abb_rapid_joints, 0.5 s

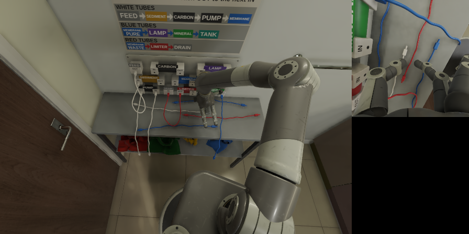R joints 4 70 44 92 118 -58 59, 614 232 882, 14 -11 -98, -83 -56 -6, 19, tips 0 -22 176, 30 124 157, 0 20 178, -30 122 160. Torso joints 927. Base. Head 22 60. Camera 2 182 1779, 47 19 -86, 37 -93 0
MoveAbsJ [4.4,70.5,43.7,92.0,118.3,-58.0,58.9], vmax, fine, tool0;
g_MoveTo 18.7;
Set_thumb [0.0,-22.3,175.8];
Set_index [30.3,124.3,157.4];
Set_middle [0.0,19.7,177.6];
Set_ring [-30.3,121.9,159.5];
Set_torso [926.8];
Set_base [0.0,0.0,0.0];
Set_head [21.9,59.8];

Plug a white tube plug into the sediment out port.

MoveAbsJ [4.5,79.8,45.8,78.0,129.4,-59.6,56.4], vmax, fine, tool0;
g_MoveTo 19.0;
Set_thumb [0.0,-22.1,175.1];
Set_index [30.3,124.3,156.4];
Set_middle [0.0,20.0,177.5];
Set_ring [-30.3,125.6,155.9];
Set_base [-0.1,0.0,0.0];
